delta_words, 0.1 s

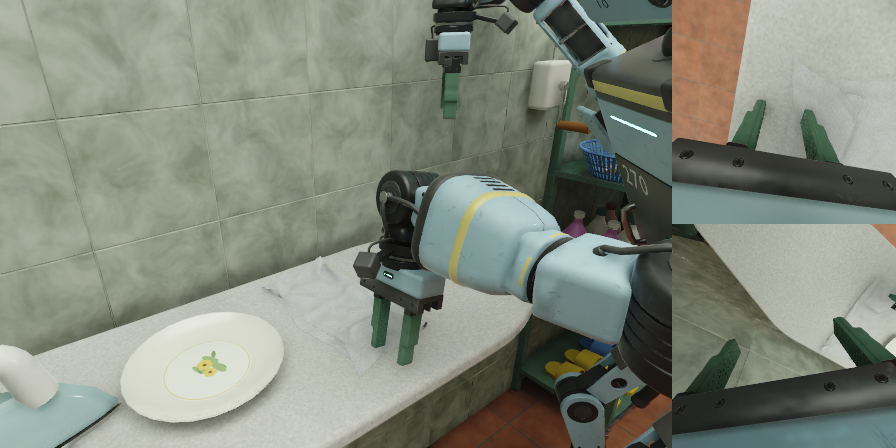R 197 115 782, 0 100 0, -19 0 -98, 110. L 65 390 472, -13 97 -20, -59 9 80, 42. Camera 1287, -1 40 92, 100 3 0

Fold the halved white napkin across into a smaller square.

R left 1 down 1 tipaway 0 L left 1 down 5 away 7 tipaway 0 open 1
